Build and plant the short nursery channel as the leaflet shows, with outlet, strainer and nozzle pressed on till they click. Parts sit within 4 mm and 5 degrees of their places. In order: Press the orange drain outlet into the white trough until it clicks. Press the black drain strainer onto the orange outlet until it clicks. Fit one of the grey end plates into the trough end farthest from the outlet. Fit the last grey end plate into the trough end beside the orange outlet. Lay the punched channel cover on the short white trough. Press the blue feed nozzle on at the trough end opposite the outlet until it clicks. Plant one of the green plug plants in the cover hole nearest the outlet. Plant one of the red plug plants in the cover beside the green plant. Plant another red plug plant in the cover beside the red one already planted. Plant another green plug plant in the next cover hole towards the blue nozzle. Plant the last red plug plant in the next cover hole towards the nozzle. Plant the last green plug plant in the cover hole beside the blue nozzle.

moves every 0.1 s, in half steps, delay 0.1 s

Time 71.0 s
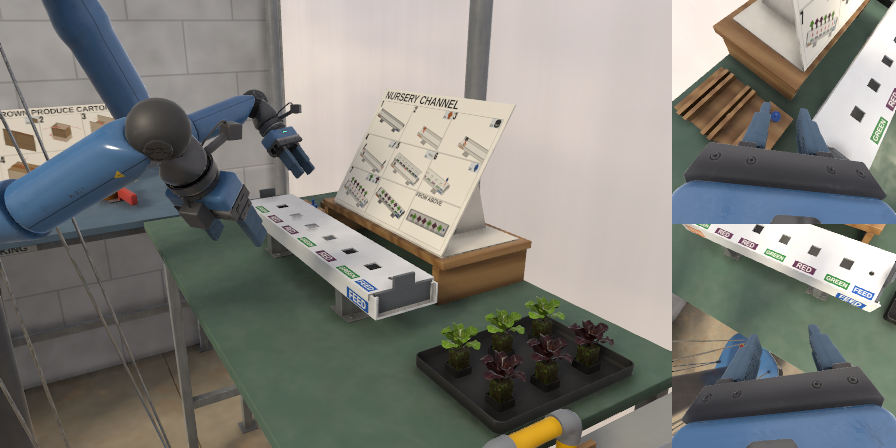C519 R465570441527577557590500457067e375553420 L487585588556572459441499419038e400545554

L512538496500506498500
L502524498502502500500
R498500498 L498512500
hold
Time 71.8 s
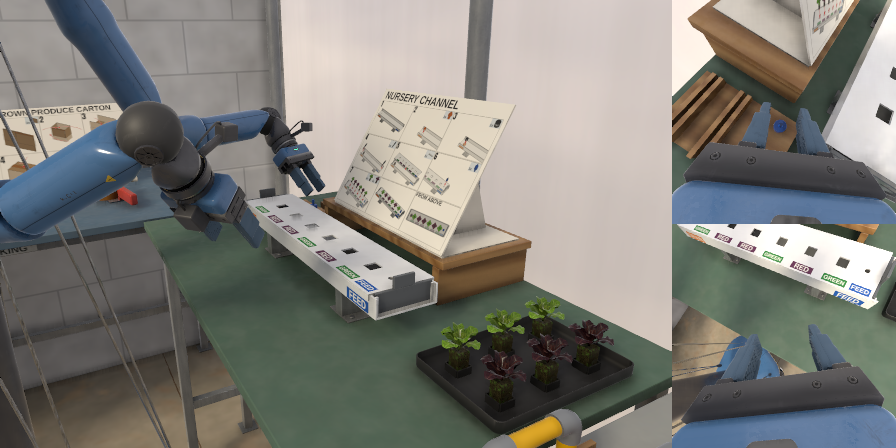C519 R465570440528577558590500457067e375553420 L490593587554572457437500422038e402543555

hold
hold
L498514500
L498532500
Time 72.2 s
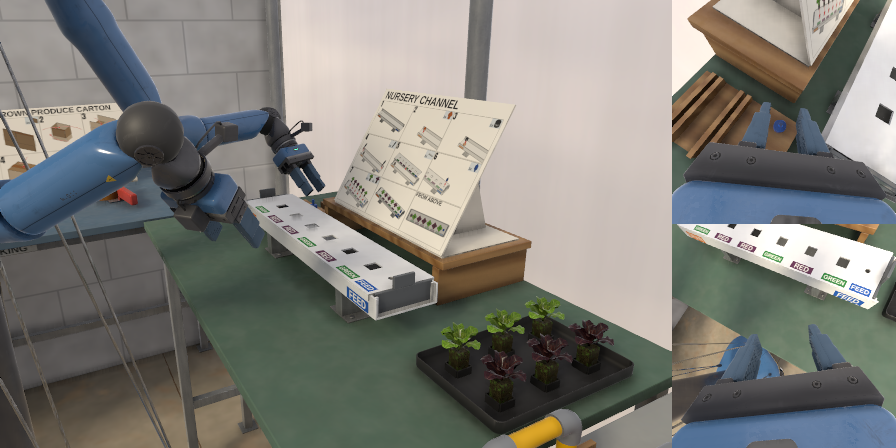C519 R464570440528577558590500457067e375553420 L490594587554572457437500422038e402543556

L498540500
L500540500
L500534500
L500522500500500500500
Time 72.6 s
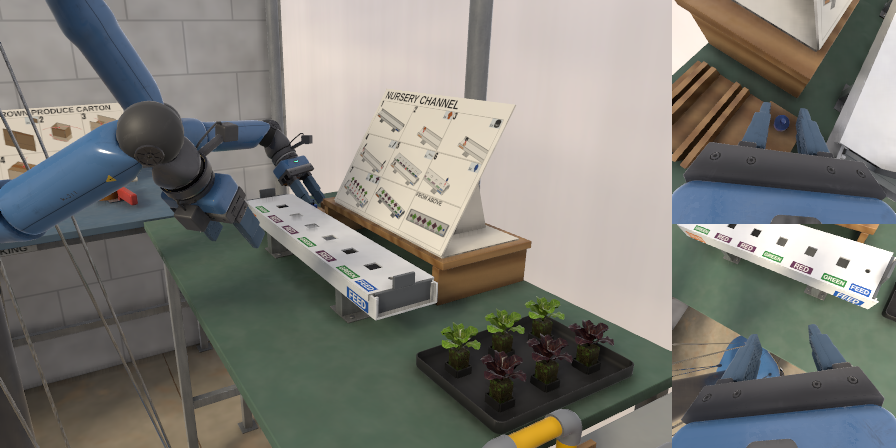C519 R465570440528577558590500457067e375553420 L490603587554572456437500422038e403543557

L498512500
L498506500
L500502500
hold
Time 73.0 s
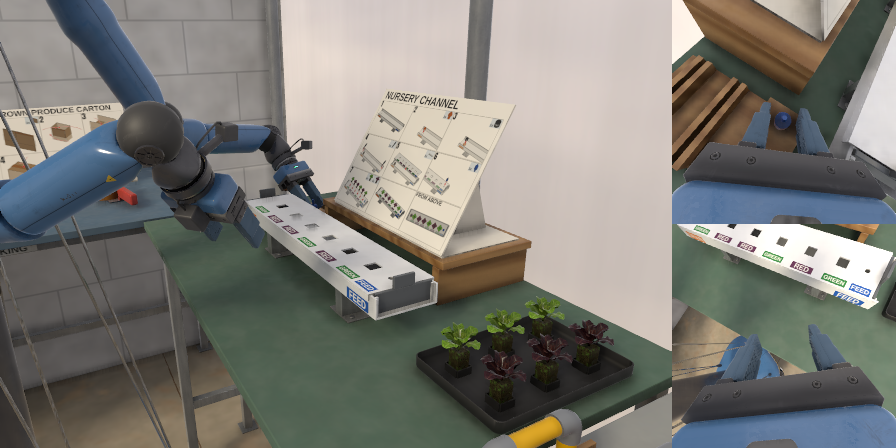C519 R465570440528577558590500457067e375553420 L489605587554572456437500422038e404542557

hold
L500500500500500500462
hold
hold
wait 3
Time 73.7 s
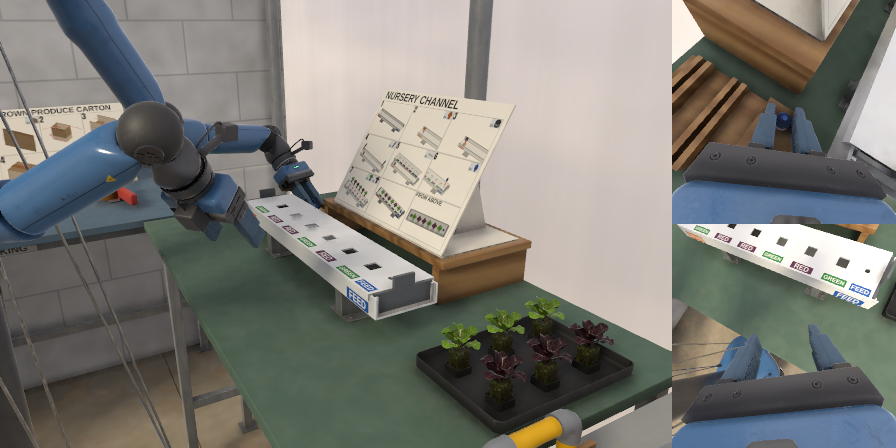C519 R465570440528577558590500457067e375553420 L489605587554572456437500422021e404542557

L500494500
L500476500
L500454498
L502432486
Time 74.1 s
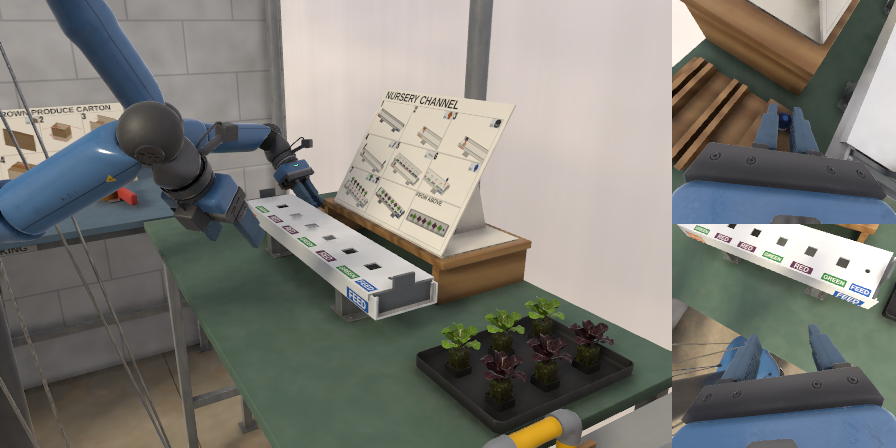C519 R465570440528577558590500457067e375553420 L490601587554572457437500422020e403543556

L508418469498502500500
L516424443498504500500
L523438420500504500500
L525452407500504498500
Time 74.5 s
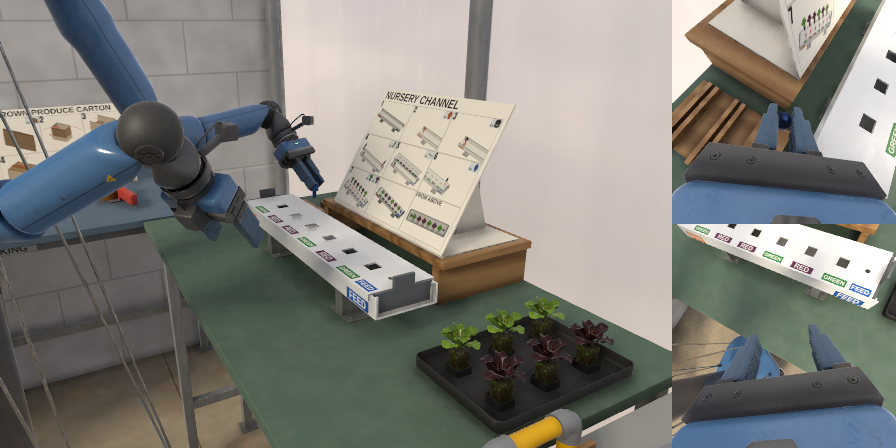C519 R464570440528577558590500457067e375553420 L492585578553572456436500423020e401546549

L526462401498506498500
L528468399498506500500
L528472399
L528476397500504500500
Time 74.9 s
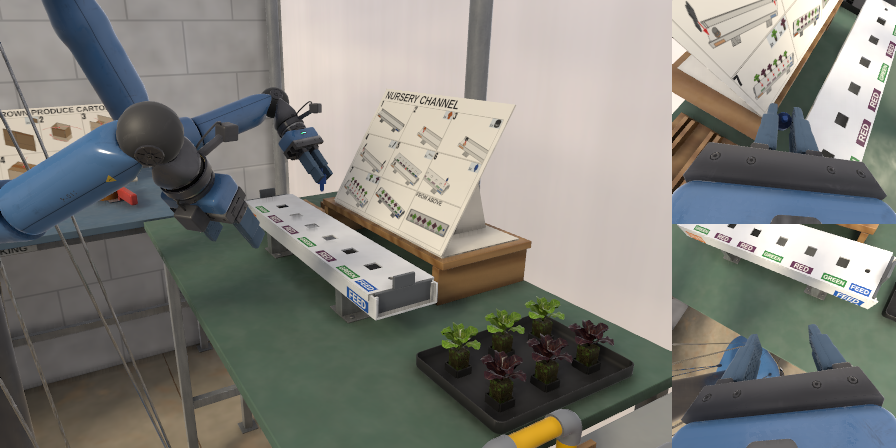C519 R465570440528577558590500457067e375553420 L498577556552572454434500425020e400548541

L528478397500506498500
L528482397
L528484397498504500500
L528484399498506500500
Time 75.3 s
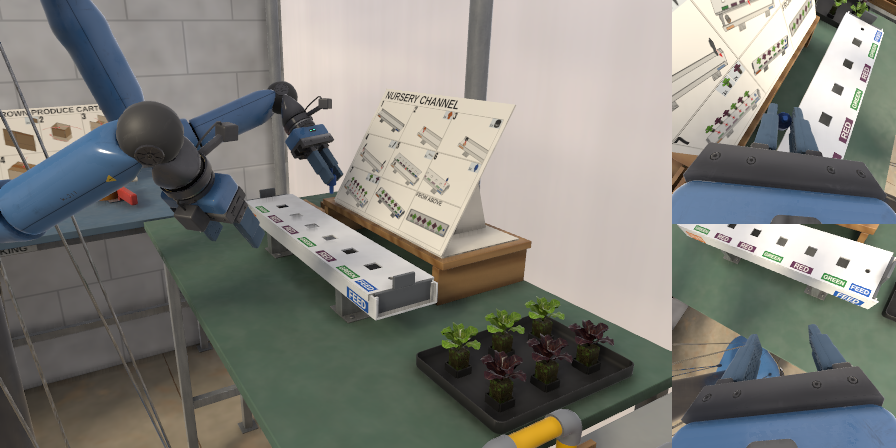C519 R465570440528577558590500457067e375553420 L503572533551572453432500427020e401549535

L530484399
L528488397500504500500
L527490395500506500500
L527492395
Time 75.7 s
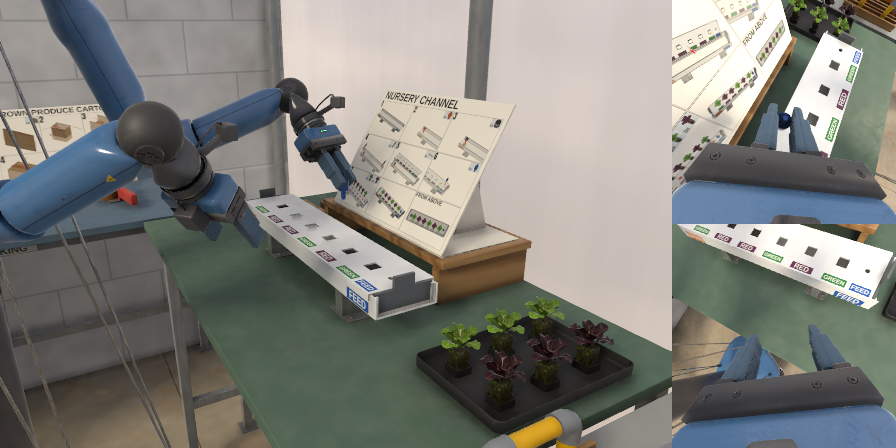C519 R465570440528577558590500457067e375553420 L509570510548572450429500430020e405548529

L528494397500504498500
L528494397500506498500
L529496397
L529500397500504500500
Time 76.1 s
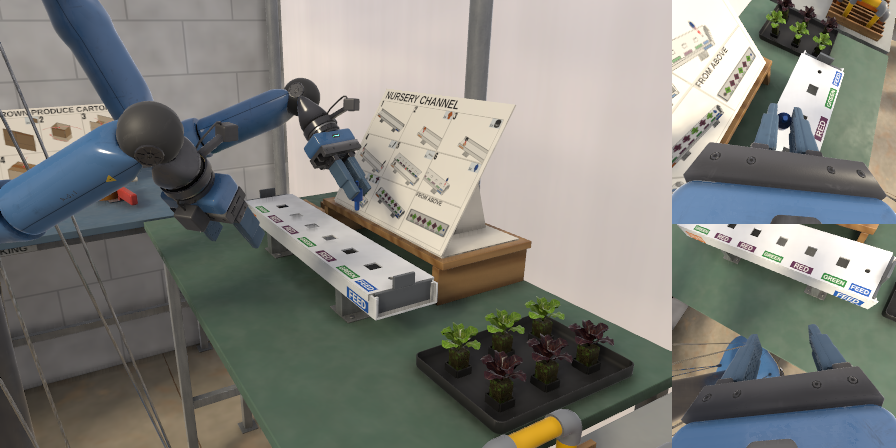C519 R465570440528577558590500457067e375553420 L516568486547572449426500433020e412545522

L528502397500504500500
L528506397498504500500
L526514399500504500500
L525524407500504500500
